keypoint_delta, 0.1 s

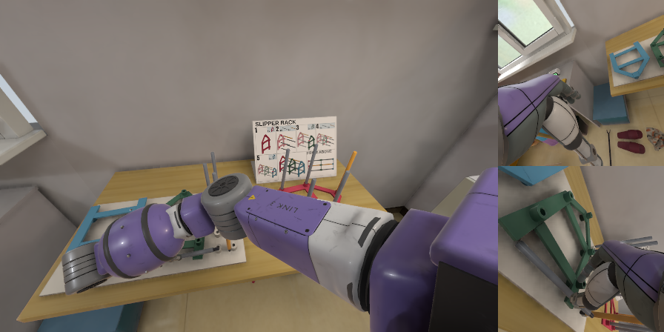R -207 516 260, 57 82 6, -10 0 99, 11, tips 15 29 125, 16 66 126, 6 43 75, -10 40 66. L -505 224 -153, 0 100 0, 56 0 -83, 96, tips 15 12 123, 21 -106 124, 4 -106 125, -13 -107 122. Base. Head -34 38. Camera 591, 0 62 79, 100 0 0

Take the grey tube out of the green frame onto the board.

R500508501499500503500500495i500500500m500500499r500499499 L500500500 B500500500
